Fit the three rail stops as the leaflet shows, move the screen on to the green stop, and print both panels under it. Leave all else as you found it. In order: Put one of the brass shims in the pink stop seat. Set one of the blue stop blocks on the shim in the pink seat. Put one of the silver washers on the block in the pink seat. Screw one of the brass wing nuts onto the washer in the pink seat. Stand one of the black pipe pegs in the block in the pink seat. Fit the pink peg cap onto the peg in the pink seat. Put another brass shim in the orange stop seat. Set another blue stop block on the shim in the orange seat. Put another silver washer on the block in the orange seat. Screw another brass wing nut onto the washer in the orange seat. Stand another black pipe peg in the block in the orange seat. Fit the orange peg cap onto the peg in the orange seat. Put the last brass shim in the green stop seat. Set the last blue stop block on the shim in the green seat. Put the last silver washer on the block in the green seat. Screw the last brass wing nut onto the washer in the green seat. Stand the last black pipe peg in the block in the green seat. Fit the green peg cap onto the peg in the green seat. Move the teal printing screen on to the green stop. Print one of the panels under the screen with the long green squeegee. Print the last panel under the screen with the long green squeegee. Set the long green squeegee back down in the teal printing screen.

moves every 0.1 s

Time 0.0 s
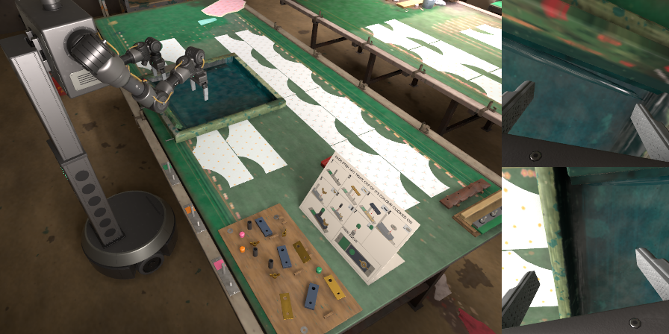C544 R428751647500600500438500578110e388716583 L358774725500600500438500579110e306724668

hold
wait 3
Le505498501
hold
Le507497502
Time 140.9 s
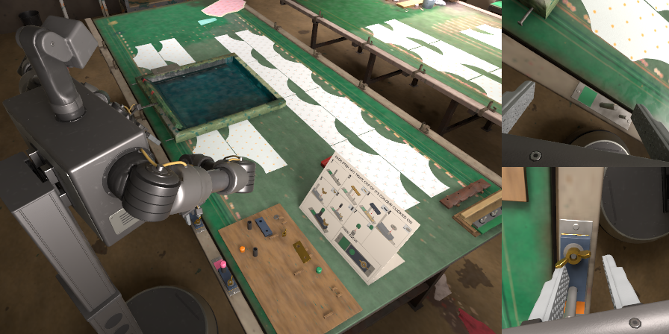C544 R435786470500600500429500429040e484693442 L381756562548585524570479432110e298657548

hold
hold
R507500495
R513500491
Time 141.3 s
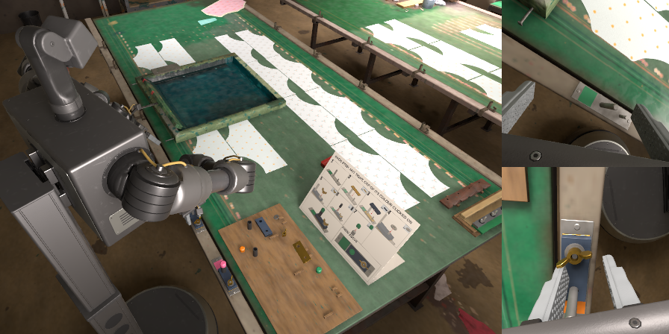C544 R435786470500600500429500429040e485693441 L381756563548585524570479432110e298657548

R514500486
R511500484
R505501483
R499500484
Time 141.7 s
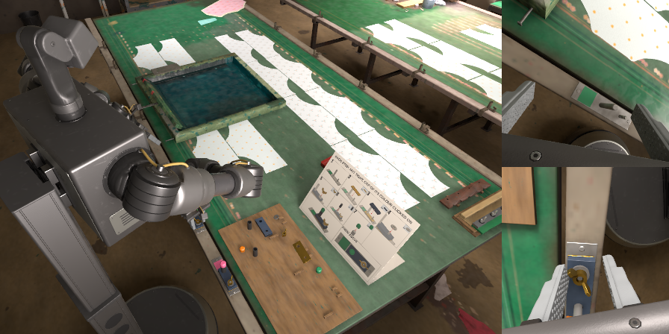C544 R440786464500600500429500429040e490693437 L381756562548585524570480432110e298657548

R493500486
R489500490
R485501495
R483500499
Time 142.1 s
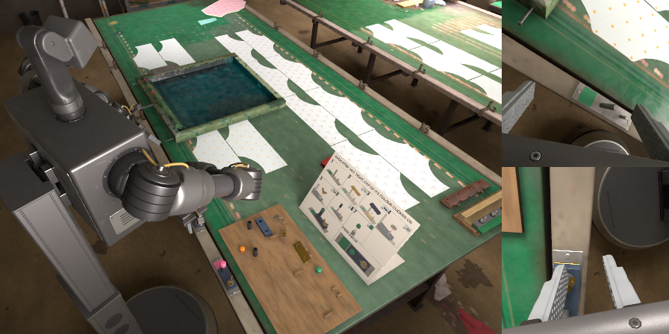C544 R436786460500600500429500429040e488695436 L381756563548585524570479432110e298657548

R483500505e486500511
R484500510
R488500515
R491499517
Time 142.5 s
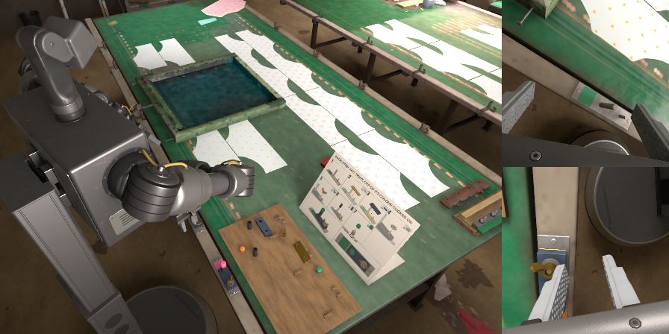C544 R431786463500600500429500429040e483695440 L381756562548585524570479432110e298657548

R498499517
R504500514
R510500511
R513500509
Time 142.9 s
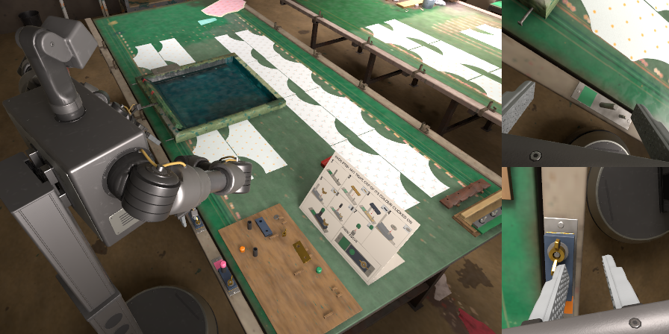C544 R431786468500600500429500429039e481694443 L381756562548585524570479432110e298657548

R516500504
R517500498
R517500491
R515500487
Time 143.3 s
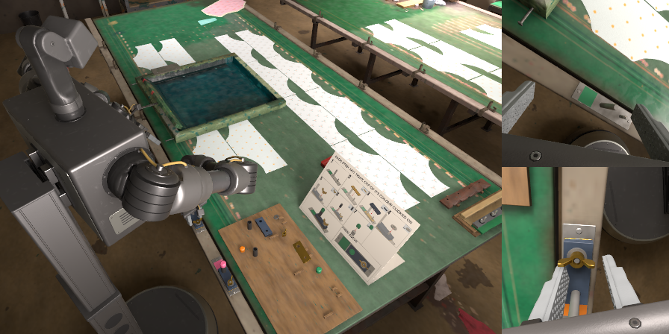C544 R437786469500600500429500429040e486693440 L381757563548585524570479432110e298657548

R511501483
R506501482
R499500484
R493500487
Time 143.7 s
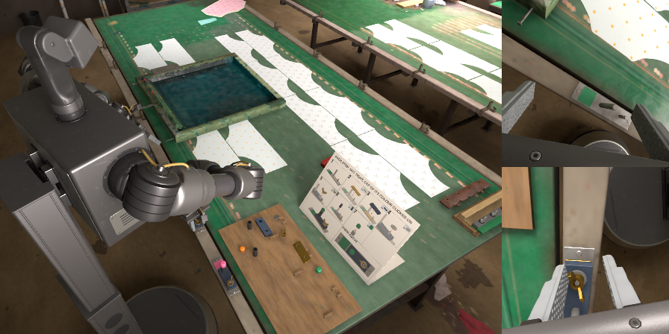C544 R440786462500600500429500429040e490694436 L381756562548585524570479432110e298657548

R488500490
R484500494
R483500500e487502509
R483499505500499500490e487499511
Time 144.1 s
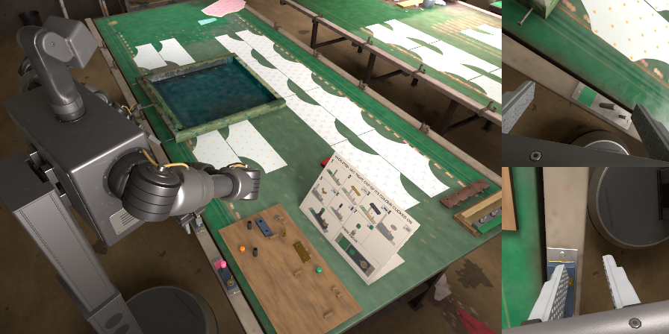C544 R435786460500600500429500429040e487695437 L381756562548585524570479432110e298657548

R491493507500491500500
R498488507500482501500
R506490508500469500500
R509495510500460500500
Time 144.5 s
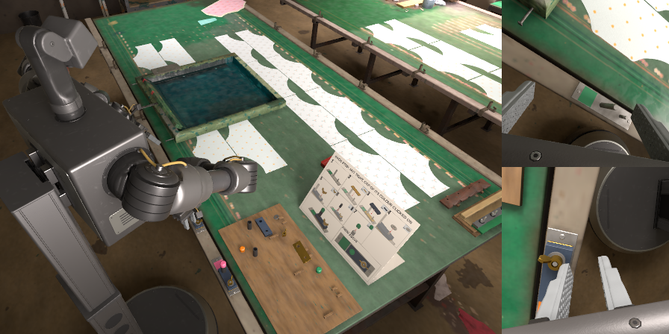C544 R433783463500600500448500415030e486692442 L381756563548585524570479432110e298657548

R511499511500455500500
R510500510500454500500e503481512
R510500511500455500500
R510499511500459500500
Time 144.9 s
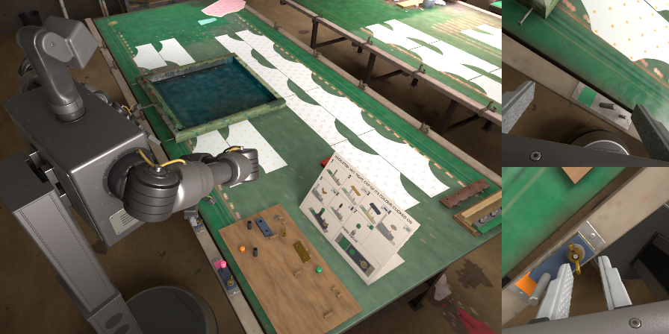C544 R437783467500600500509500400030e487684446 L381756562548585524570479432110e298657548

R507500507500475500500
R503500503500490500500
hold
hold
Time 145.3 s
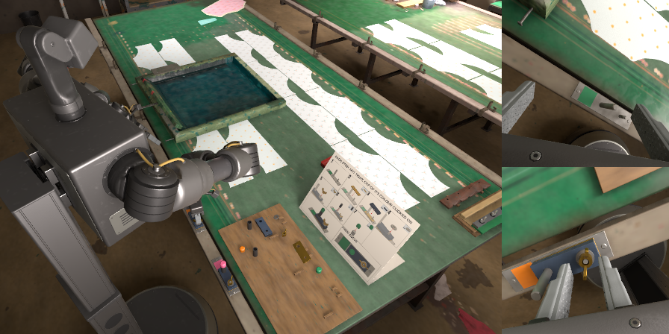C544 R439783469500600500532500405030e487682448 L381756562548585524570479432110e298657548

hold
hold
R500505500
R500510500
R500513499
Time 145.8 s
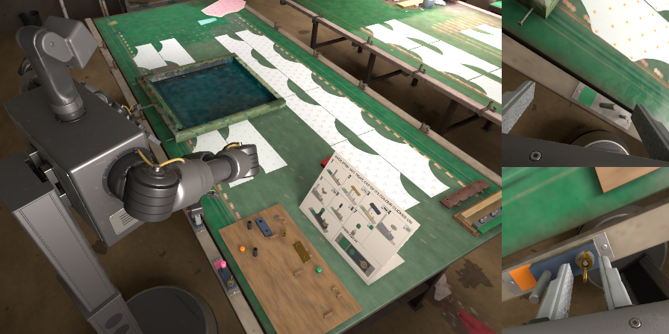C544 R439785469500600500531500405030e486683447 L381756562548585524570479432110e298657548

R500512500
R500508500
R500504500
R500501500
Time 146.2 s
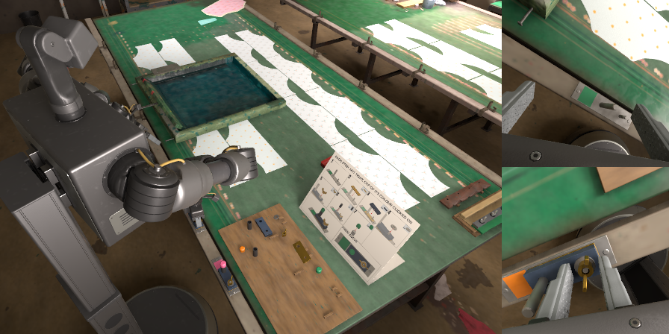C544 R439788469500600500531500405030e485685447 L381756562548585524570479432110e298657548

hold
R500499500501500500470
hold
hold
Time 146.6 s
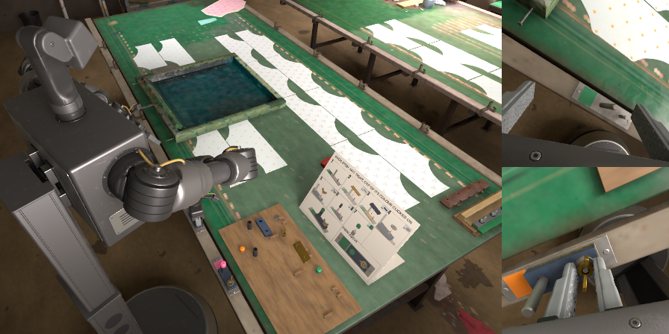C544 R439788469500600501531500405016e486685446 L381756562548585524570479432110e298657548

hold
R500500500500503500500
R500500500500522501500
R500500500500542501500e503512490
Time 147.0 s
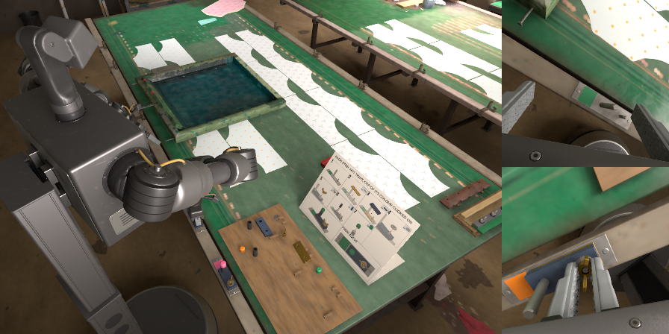C544 R439788469500600500520500402015e486687445 L381756562548585524570479432110e298657548

R500500500500554500500
R500500500500556500500
R500500500500556500500
R500500500500556500500e500515487
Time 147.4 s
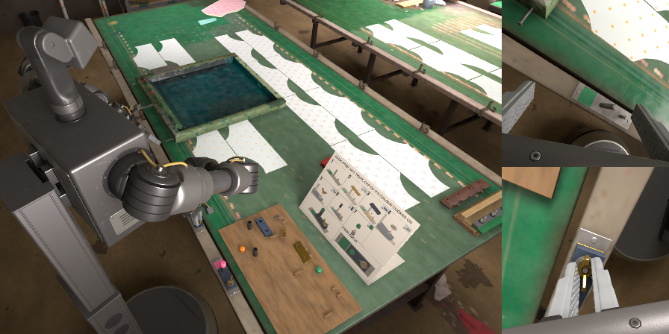C544 R439788469500600500446500416015e486694440 L381756562548585524570479432110e298657548

R500500500500555500500
R500500500500555500500
R501501500500547500500
R501501500500538500500e500504495
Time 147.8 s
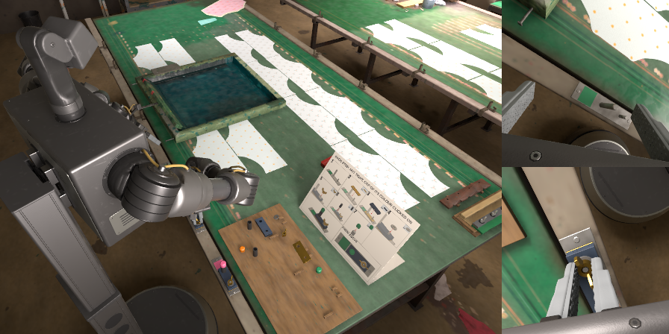C544 R439788469500600500403500474015e485699435 L381756562548585524570479432110e298657548

R501501500500532500500e501498501
R501501500500531500500
R501501500500531500500
R501501500500530500500
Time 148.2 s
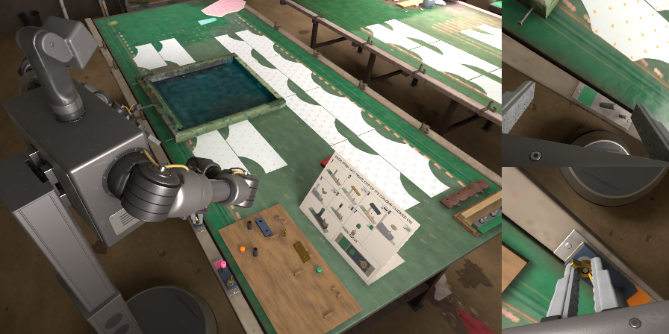C544 R439788469500600500401500517016e485700434 L381757562548585524570479432110e298657548

R501501500500520500500
hold
R501501500500504500500
hold
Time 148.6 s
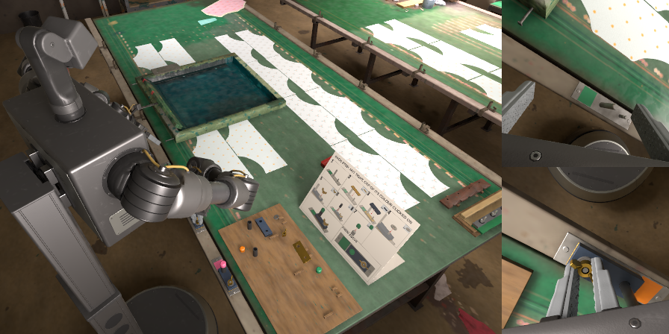C544 R439788469500600500405500532016e485702433 L381756562548585524570479432110e298657548

hold
R501501500500503500514
hold
hold
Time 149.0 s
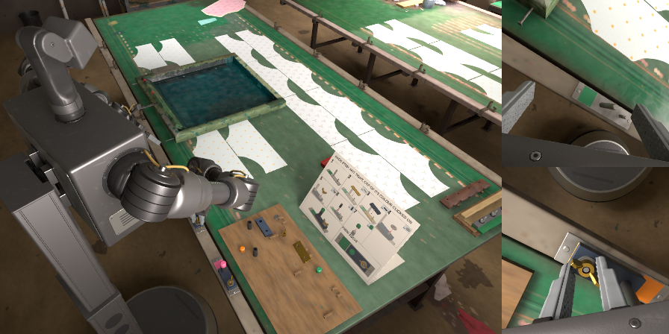C544 R439788469500600500406500533030e485702433 L381756562548585524570479432110e298657548

hold
R499492500e504491506
R499477500e509478515
R504465498e517466520
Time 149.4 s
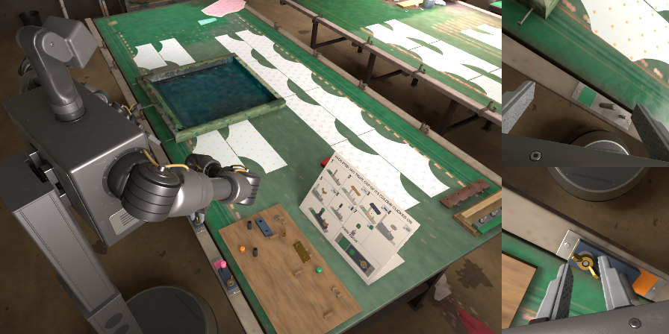C544 R439782469500600500406500534030e486698435 L381756562548585524570479432110e298657548

R512460493e525456519
R527467485500500500503e535451510
R544481474e544460489
R556494467e548477467
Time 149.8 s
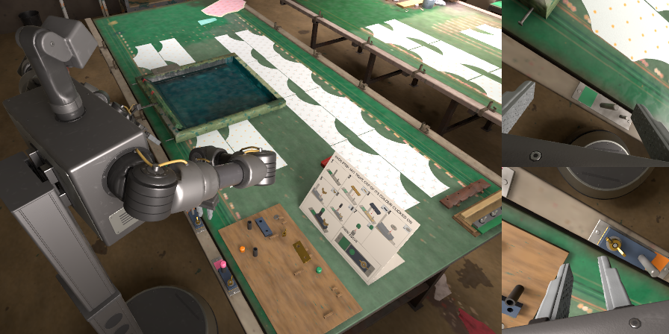C544 R452772462501600501406500535030e500681438 L381757563548585523570479432110e298657548

R561499464e548486453
R561500465e545490445
R559500466e540491441
R558500467
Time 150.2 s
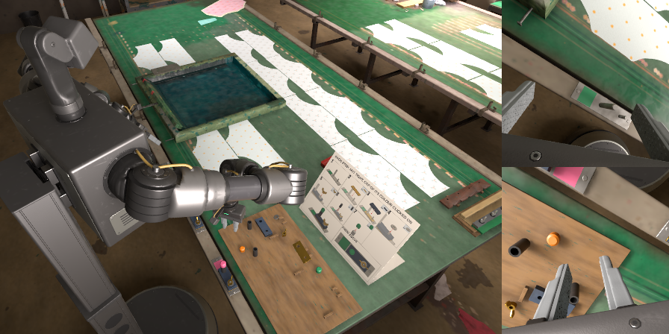C544 R476772447500600500406500534033e518676416 L381756562548585524570479432110e298657548

R558500467
R552509470
R540524477
R525532486
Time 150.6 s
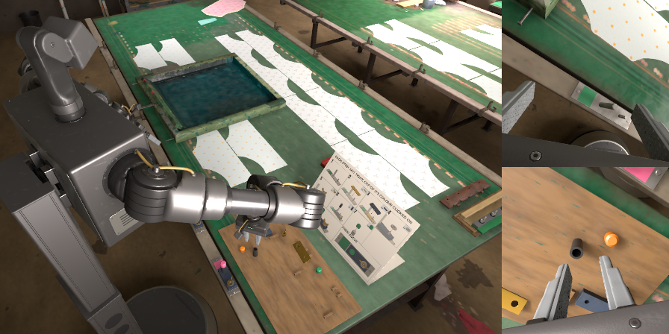C544 R495778436500600500406500534033e526674395 L381756562548585524570480432110e298657548

R511529494
R502519500e496508502
Re498503504
hold
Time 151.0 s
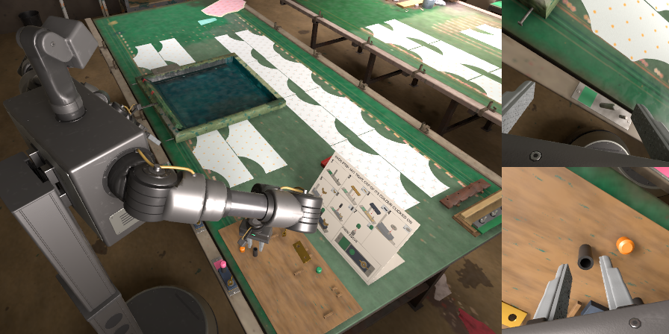C544 R497784436500600500406500534033e525678394 L381757563548585524570479432110e298657548

hold
hold
R500513500
R500524500
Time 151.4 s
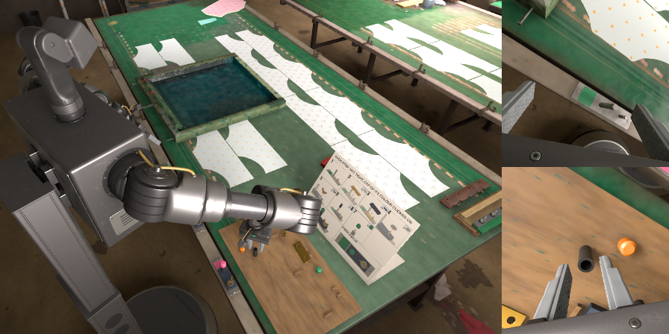C544 R497788435500600500406500534033e524679394 L381756562548585524570479432110e298657548

R499526499
R500519500
R500510500
R500504499500500500467
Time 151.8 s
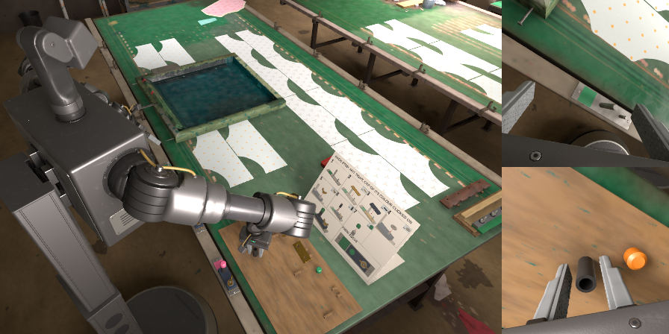C544 R497794435500600500406500534033e522684395 L381756562548585524570479432110e298657548

R500500500
hold
hold
hold
hold
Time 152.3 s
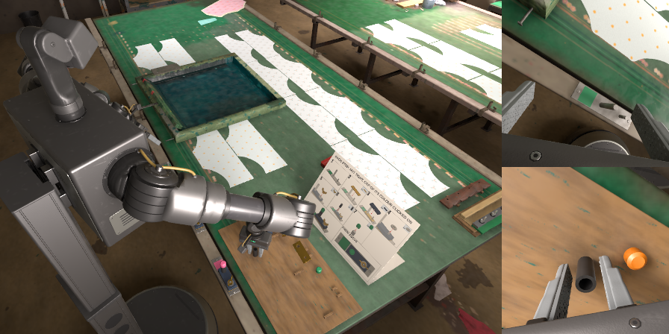C544 R497794435500600500406500534026e521684395 L381756562548585524570479432110e298657548

hold
hold
R500499500
R500494500
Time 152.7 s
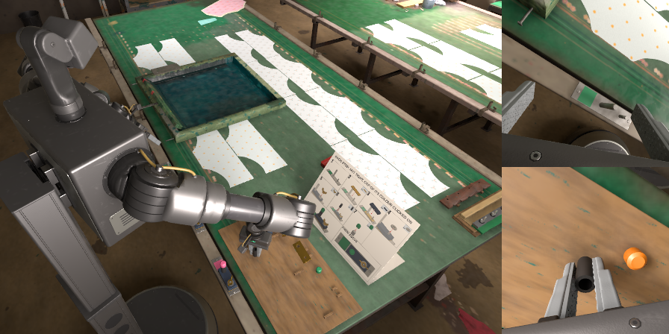C544 R497794435500600500406500534018e521684395 L381756562548585524570479432110e298657548

R500486500500499500500
R500471500500497500500e510480499
R497457501500494500500e513472501
R486453510500490500500e509473514
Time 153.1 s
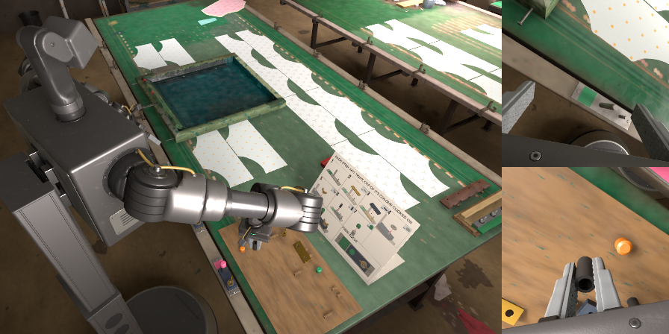C544 R496781436500600501404500529018e525677394 L381756562548585524570479432110e298657548

R470458520499486500500
R456474531499482500500
R448489537499480500500
R444499539500480500500
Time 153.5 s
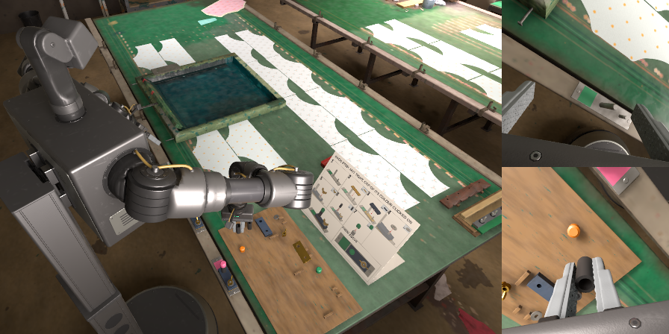C544 R478772449500600500400500504018e522674411 L381756562548585524570479432110e298657548

R443500539500479500500e463508560
R444500537500479500500e459505558
R445500538500480500500e455503555
R444500538500481500500
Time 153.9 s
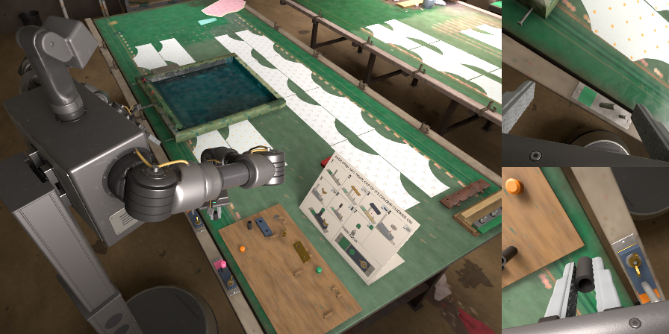C544 R456772465500600500403500475018e505677435 L381756562548585524570480432110e298657548

R444499539500481500500
R449500535501484500500
R456501531501488500500
R469504521500493500500
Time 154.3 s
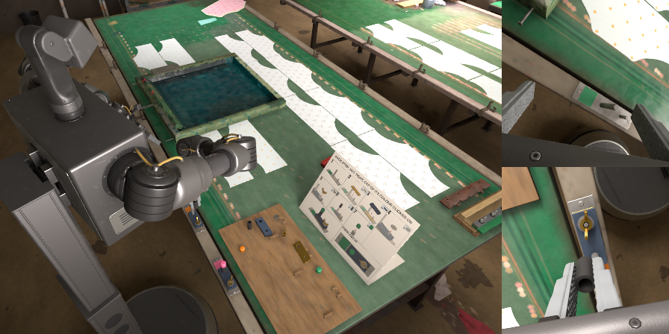C544 R435773479500600500410500455018e485678451 L381757563548585524570479432110e298657548

R482505512500497500500
R493504505
hold
hold
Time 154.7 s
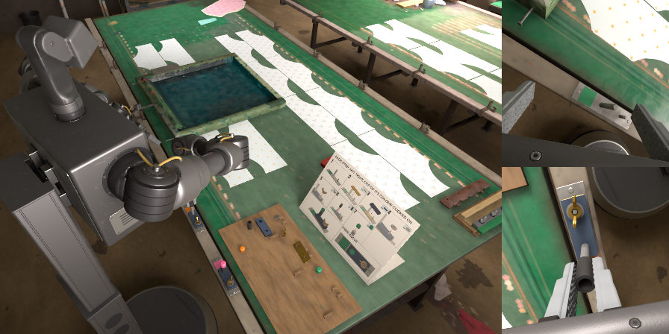C544 R432774481500600500411500454018e480679454 L381756562548585524570479432110e298657548

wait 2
R500500499
R501501499
R501503499
R501504499e500499501
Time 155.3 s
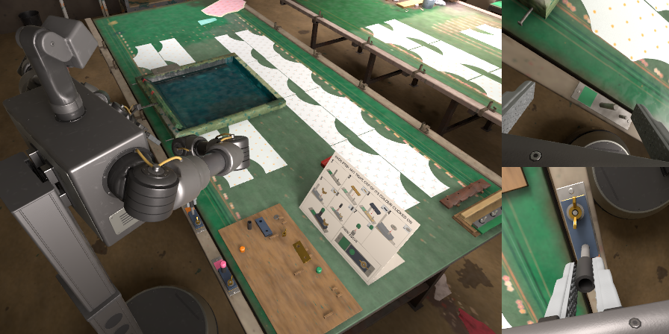C544 R433774481500600500411500454018e480680453 L381756562548585524570479432110e298657548

R500504499500499500500
R500504500
hold
hold
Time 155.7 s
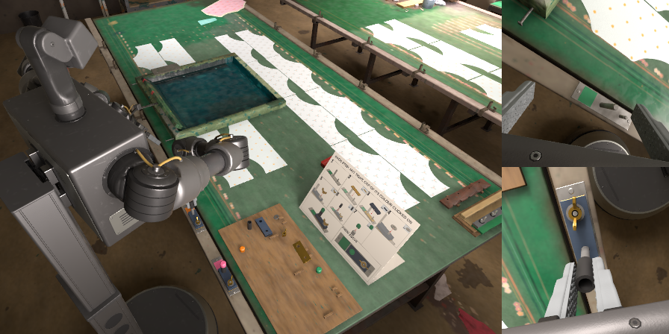C544 R433776481500600500411500454018e479680454 L381756563548585524570479432110e298657548

hold
R500508500
R500516500
R500520499
